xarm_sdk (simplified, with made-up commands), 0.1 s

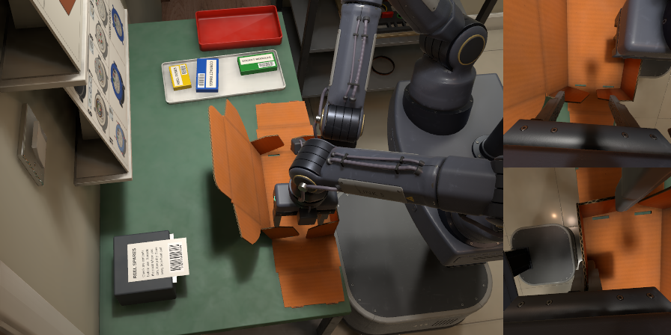R 364 62 21, 0 17 -98, 100 -3 0, 3. L 449 141 87, 1 -3 -100, -100 6 -1, 77. Base. Camera 621 554 1035, -8 -49 -87, -99 12 3
right.set_servo_cartesian([364.3, 61.8, 21.4, -179.8, -10.0, 88.4])
right.set_gripper_position(22)
left.set_servo_cartesian([449.3, 141.3, 86.7, -179.4, -1.8, -93.2])
left.set_gripper_position(593)
base.move(0.0, 0.0, 0.0)

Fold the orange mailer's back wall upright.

right.set_servo_cartesian([366.8, 61.0, 13.4, -179.8, -9.9, 87.5])
right.set_gripper_position(0)
left.set_servo_cartesian([438.0, 142.3, 71.6, -180.5, -1.9, -92.6])
left.set_gripper_position(446)
base.move(0.2, 0.1, 0.0)
